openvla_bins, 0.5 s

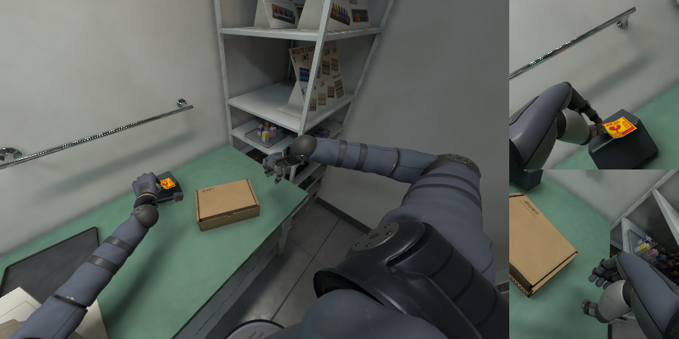R 71 31 668, 0 75 67, -54 -56 63, 31, tips 15 24 124, 21 70 125, 4 70 125, -13 71 122, -27 72 109. L -396 55 697, -23 9 97, 38 93 1, 0, tips 14 -36 125, 18 -46 124, 6 -43 65, -10 -41 58, -21 -40 52. Base. Head -34 42. Camera 1441, 0 -74 -67

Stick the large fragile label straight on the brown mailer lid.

128 128 128 128 128 128 83 128 128 128 128 128 128 128 128 128 128 128 128 128 128 128 133 113 108 147 117 141 1 127 133 130 127 127 129 128 127 129 127 127 128 128 127 129 128 128 128 128 128
